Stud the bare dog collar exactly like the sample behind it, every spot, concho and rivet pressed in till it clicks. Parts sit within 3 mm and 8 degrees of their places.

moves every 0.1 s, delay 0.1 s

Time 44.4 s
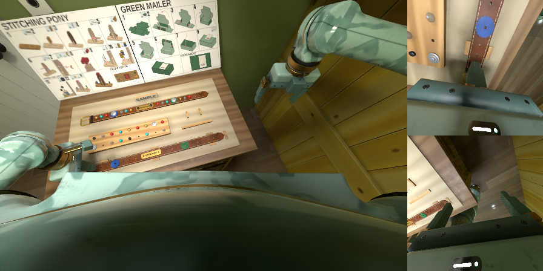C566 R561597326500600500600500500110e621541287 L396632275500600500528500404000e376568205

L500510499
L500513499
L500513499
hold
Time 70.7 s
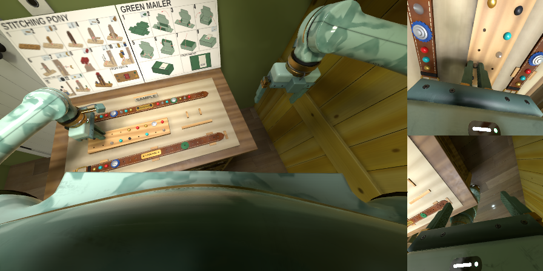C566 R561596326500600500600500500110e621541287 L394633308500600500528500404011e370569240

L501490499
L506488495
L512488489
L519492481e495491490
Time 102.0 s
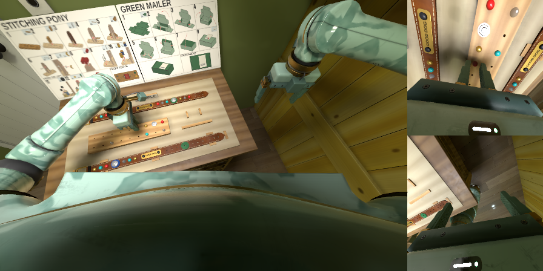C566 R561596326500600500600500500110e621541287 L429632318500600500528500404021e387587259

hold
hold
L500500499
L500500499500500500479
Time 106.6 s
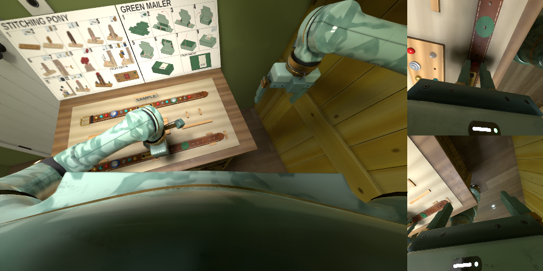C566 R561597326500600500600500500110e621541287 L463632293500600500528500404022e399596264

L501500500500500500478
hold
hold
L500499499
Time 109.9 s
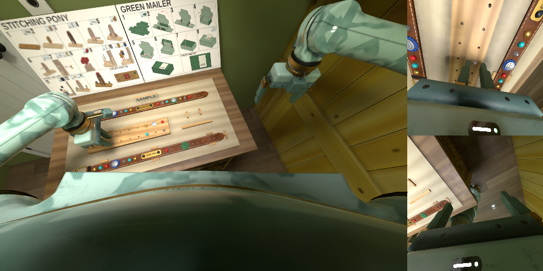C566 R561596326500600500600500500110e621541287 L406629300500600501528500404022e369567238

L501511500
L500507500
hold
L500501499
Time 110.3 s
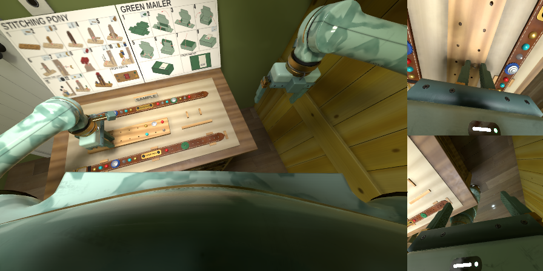C566 R561596326500600500600500500110e621541287 L406633300500600500529500404022e371570237

hold
L500500500500500500478
hold
hold
hold
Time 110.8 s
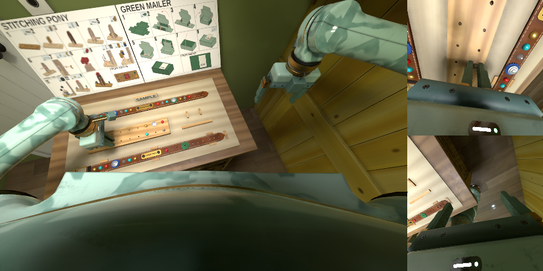C566 R561596326500600500600500500110e621541287 L406633300500600500529500404011e371570237

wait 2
L500494499
L502489499
L508488499
L516489499
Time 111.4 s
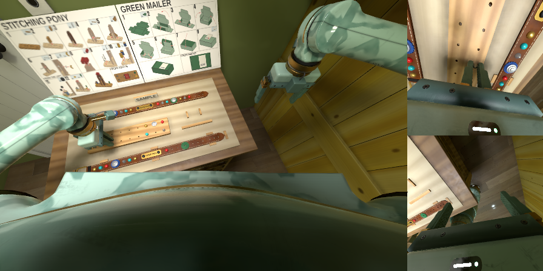C566 R561596326500600500600500500110e621541287 L407630300500600500529500404011e370568238

L528492498e507512512
L538496496e513522515
L545498496e517526519
L549499496e521527523
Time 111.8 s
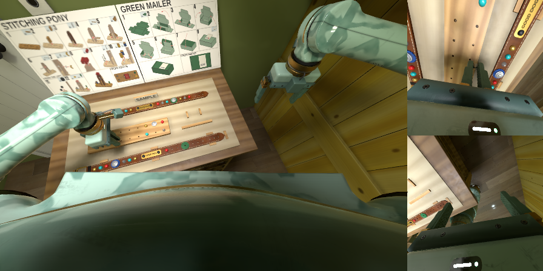C566 R561596326500600500600500500110e621541287 L417628299500600500529500404011e372573242

L549500495500501500500e524526525
L550500495e526526527
L550501495e529524528
L550501495e531521528
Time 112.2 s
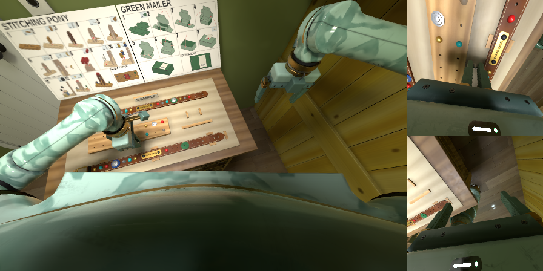C566 R561597326500600500600500500110e621541287 L440628297500600500528500404011e385587256

L550502495e533519528
L549503495e535517527
L542502496e531513522
L534501496e524506520
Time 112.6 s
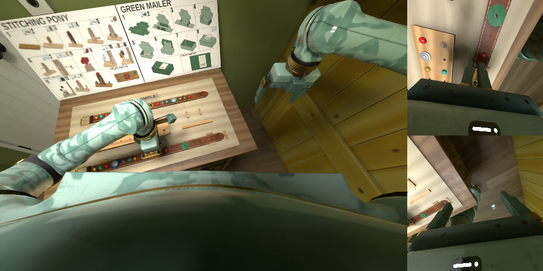C566 R561597326500600500600500500110e621541287 L459629295500600500528500404011e396593265

L519501497e512501512
L506500498
hold
hold
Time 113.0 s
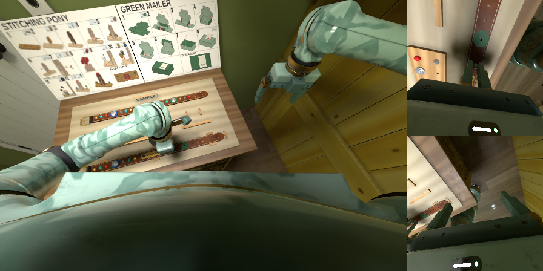C566 R561597326500600500600500500110e621541287 L468630295500600500528500404011e403594271

L500500500
hold
L500503500
L499509500
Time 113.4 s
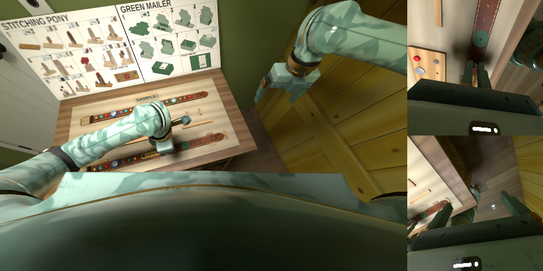C566 R561597326500600500600500500110e621541287 L468630294500600499528499404011e403594270

L499512500
L500511499
L500509500
L500507500
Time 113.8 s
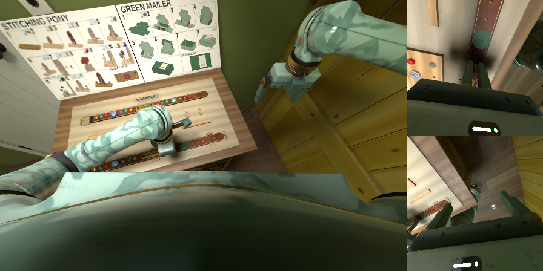C566 R561597326500600500600500500110e621541287 L468635295500600500528500404011e404597267

L501506500
L500508499
L500509499500500500500
hold
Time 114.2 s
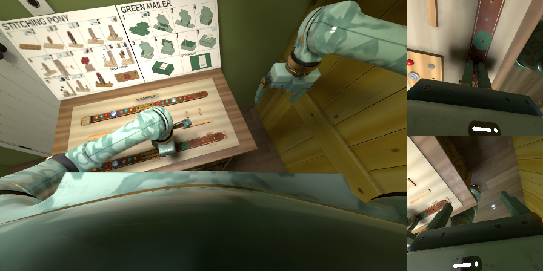C566 R561597326500600500600500500110e621541287 L468635295500600500528500404011e404597266

hold
L500504499
L500501499500500500510
L500500499
hold
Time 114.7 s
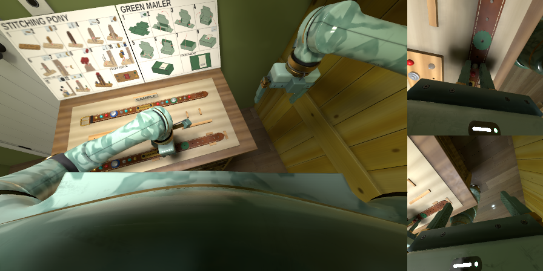C566 R561597326500600500600500500110e621541286 L468635295500600500528500404021e404597266

hold
L500499499
L500493500
L500487500
L500490500
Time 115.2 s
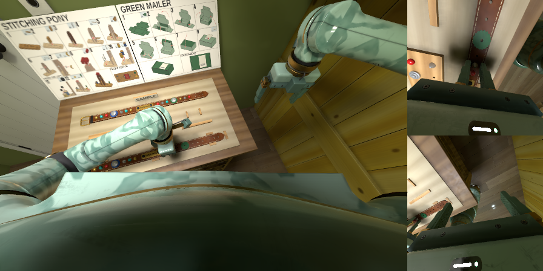C566 R561597326500600500600500500110e621541287 L468633295500600500528500404021e403596268

Le501500501
hold
L500500499500500500479
hold
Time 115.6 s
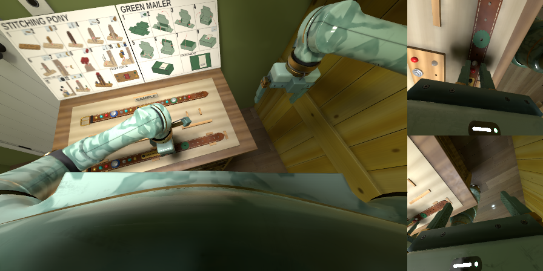C566 R561597326500600500600500500110e621541287 L468632295500600500528500404007e403596269

hold
hold
L500500500
L500504500
L500508500
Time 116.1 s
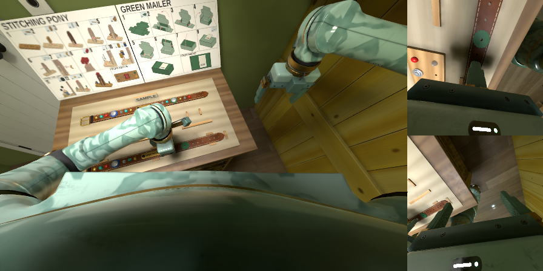C566 R561597326500600500600500500110e621541287 L468632295500600500528500404000e403596268

L500509500
L500512499
L500513499
hold
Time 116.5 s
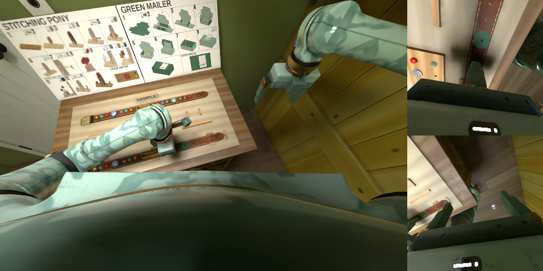C566 R561597326500600500600500500110e621542287 L468633295500600501528501404000e403596268

hold
L500504499
L499497500
L493490504
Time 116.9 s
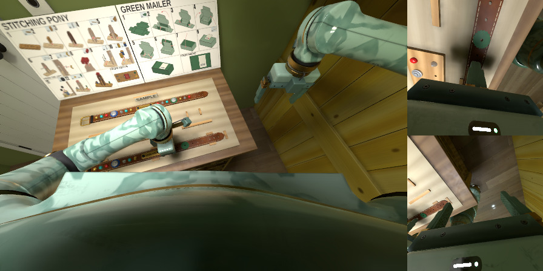C566 R561597326500600499600500500110e621541286 L468632295500600500528500404000e403596268

L484486509500500500522e488490502
L473489514e482490495
L465494519e478489490
L460497523e477489488
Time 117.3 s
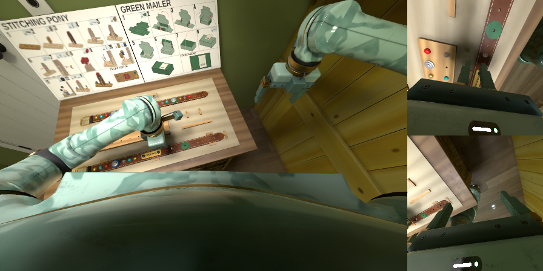C566 R561597326500600500600500500110e621541287 L458628300500600500528500404022e396591267

L458499524e479489486
L462502521e484492487
L469502517e489494491
L483502510
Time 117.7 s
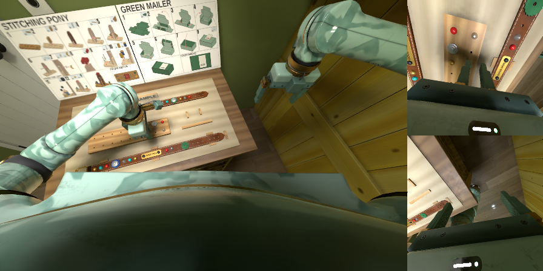C566 R561597326500600500600500500110e621541287 L442628310500600500528500404022e389588262

hold
L499500500
hold
L500501499
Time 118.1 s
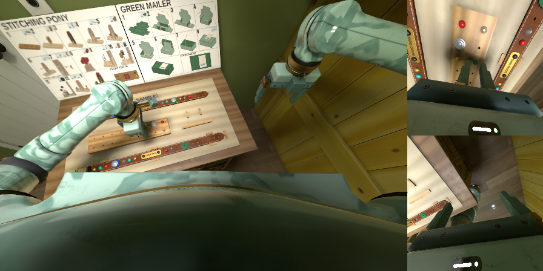C566 R561596326500600500600500500110e621541287 L440628311500600500528500404022e388587262

L501506499
L501511499
L501510499
L500507499
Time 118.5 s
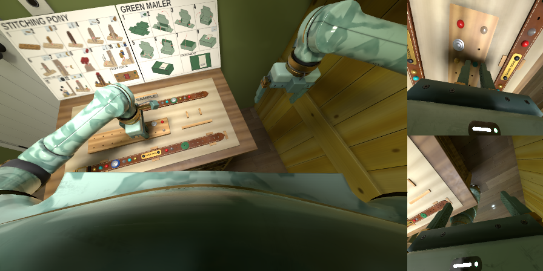C566 R561597326500600500600500500110e621541287 L440632310500600500528500404022e389589261

hold
hold
hold
L500500500500500500478
hold
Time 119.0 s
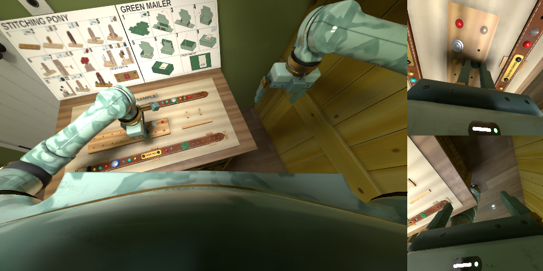C566 R561597326500600500600500500110e621541287 L440633310500600500528500404022e390590260

hold
hold
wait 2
L500494500
L501489499
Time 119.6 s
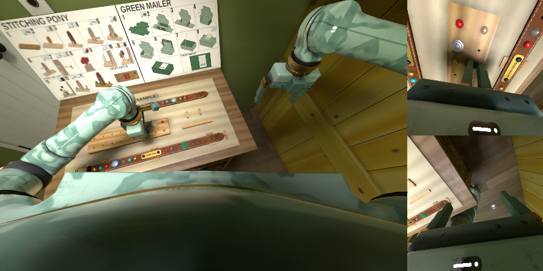C566 R561597326500600500600500500110e621541287 L440633310500600500528500404012e390590260

L507488496
L515489493
L524492490e510503512
L531495487e515507512
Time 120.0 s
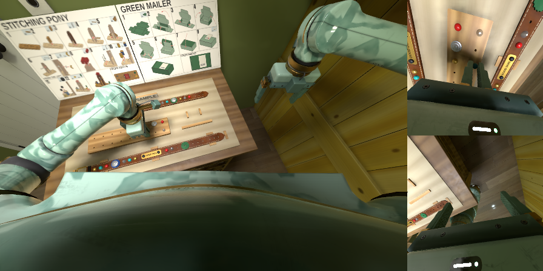C566 R561597326500600500600500500110e621541287 L444628308500600501528501404012e391588264

L536499484e519509514
L538500483e521509515
L538502483e523509515
L538502483e525509514
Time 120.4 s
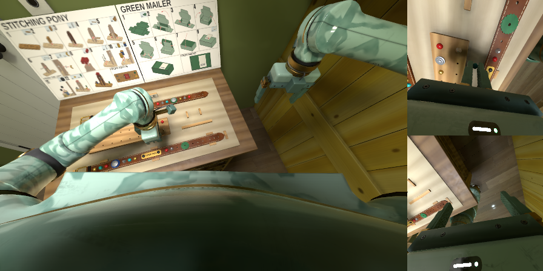C566 R561597326500600500600500500110e621541287 L458628303500600500528500404012e397591269

L534503485e521505514
L527503488e516500514
L515502493e508499509
Le502500503
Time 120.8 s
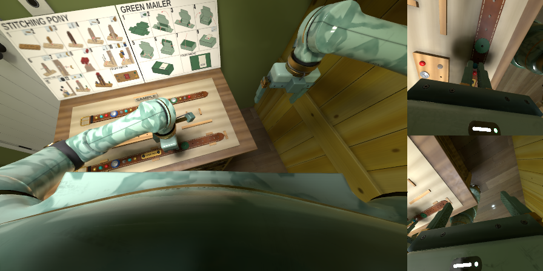C566 R561597326500600500600500500110e621541287 L473630296499600500528500404012e406593276

hold
hold
hold
L500506500
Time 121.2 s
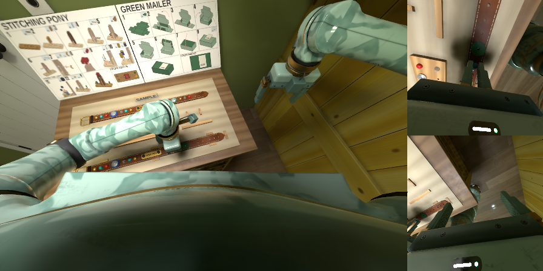C566 R561597326500600500600500500110e621541287 L473629296500600500528500404012e406593276

L500512500
L500513500
L500509500
L499507499
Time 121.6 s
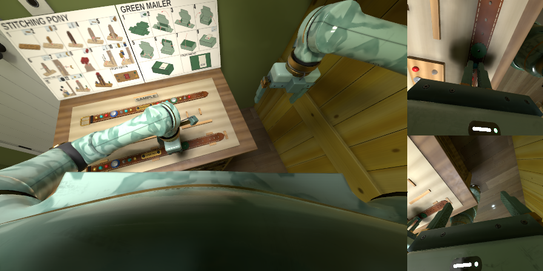C566 R561597326500600500600500500110e621541287 L473633296500600500528500404012e407595273

L499507499
L500507500
L500509500
hold
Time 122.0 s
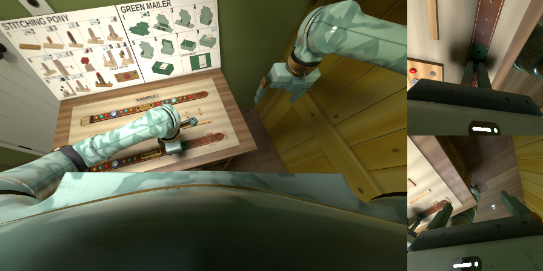C566 R561597326500600500600500500110e621541287 L473635297500600500528500404012e407596272

hold
L500504499
L499501499500500500510
L499500499
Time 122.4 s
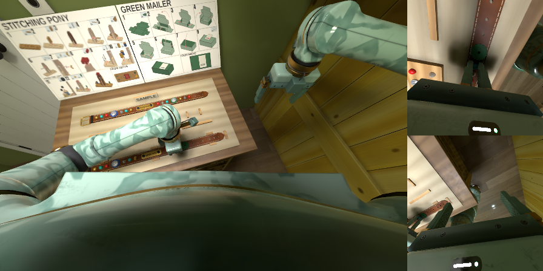C566 R561597326500600500600500500110e621541287 L473635296500600500528500404014e407596272

L500500499
hold
L500499499
L500494499
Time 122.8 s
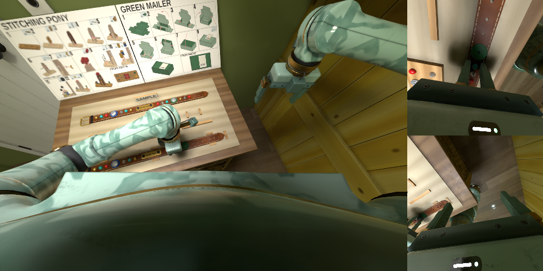C566 R561596326500600500600500500110e621541287 L473635296500600500528500404021e407596272

L500489500
L500492500
hold
hold
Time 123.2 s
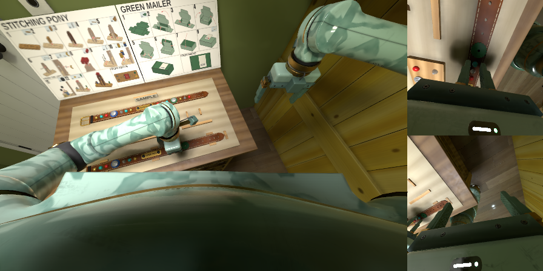C566 R561597326500600500600500500110e621541287 L473632296500600500528500404022e407594274

L500499500500500500478
hold
hold
hold
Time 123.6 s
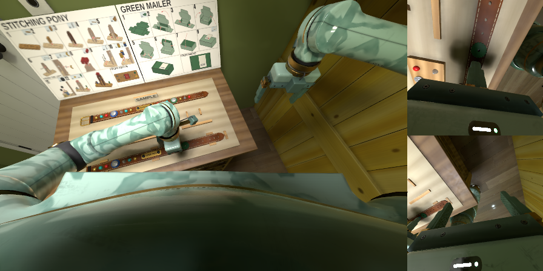C566 R561597326500600500600500500110e621541287 L473632296500600500528500404000e407594274

L500500499
L500504499e502505494
L500508500
L500510500
L500512499
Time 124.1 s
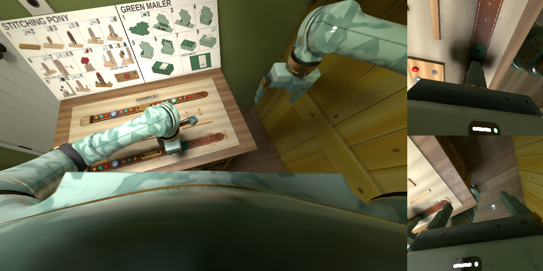C566 R561596326500600500600500500110e621541287 L473633297500600500528500404000e407595273

L500512499
hold
hold
L500504499
L499497500
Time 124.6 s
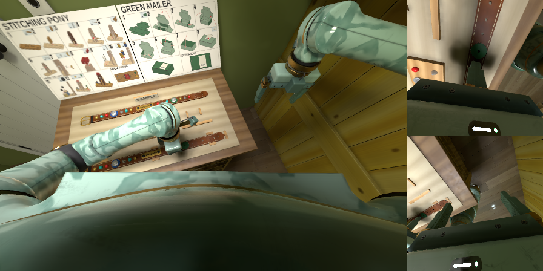C566 R561597326500600500600500500110e621541287 L473633297500600501528501404000e407596273

L494491506
L487486512500499500531
L480489518e487490501
L475494524e486493496
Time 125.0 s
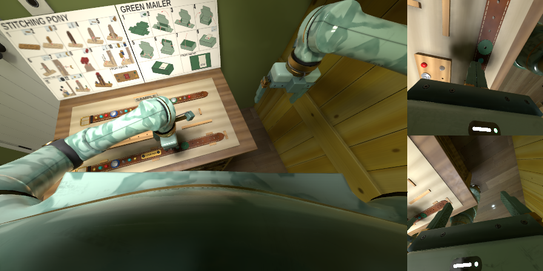C566 R561596326500600500600500500110e621541287 L468629301500600500529500404030e403592275

L471496529e485493496
L469497531
L468499531
L469501530
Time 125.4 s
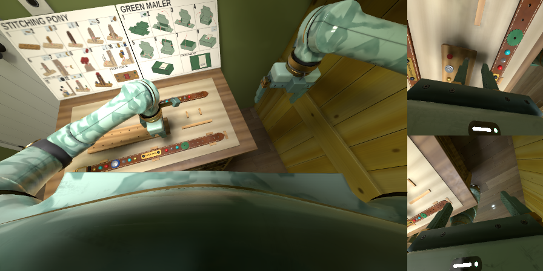C566 R561596326500600500600500500110e621541286 L457628312500600500529500404031e399589274

L472502527
L478501521
L487500512
L496500504
